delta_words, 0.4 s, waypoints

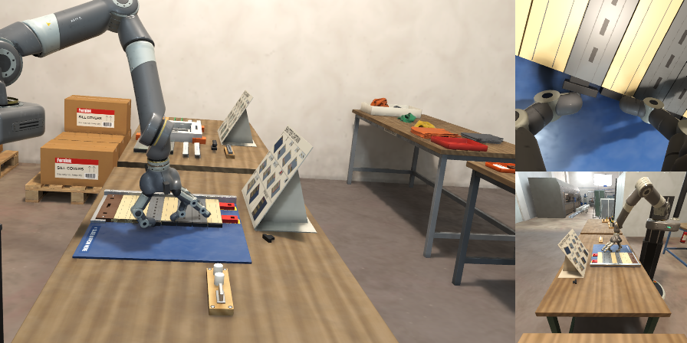R -229 528 1491, 8 98 20, 87 -16 46, 43, tips 0 -34 158, 30 124 157, 0 32 160, -30 124 157. Base. Camera 541, 2 23 97, 100 -9 0

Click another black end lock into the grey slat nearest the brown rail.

R left 2 away 14 tipaway 0 close 1t500499500i500499501m500499500r500500500 B500500500
